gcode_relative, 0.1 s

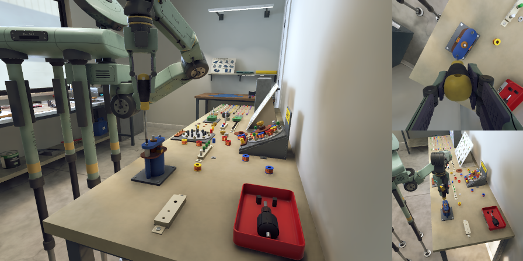R 381 -359 292, 1 0 -100, 98 22 1, 31. Base. Camera 509 -975 331, 3 96 -26, 100 -3 1

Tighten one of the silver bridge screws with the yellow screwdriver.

G91 G1 X-0.1 Y0.6 Z3.0 A-0.2 B0.1 C4.0 S21.5
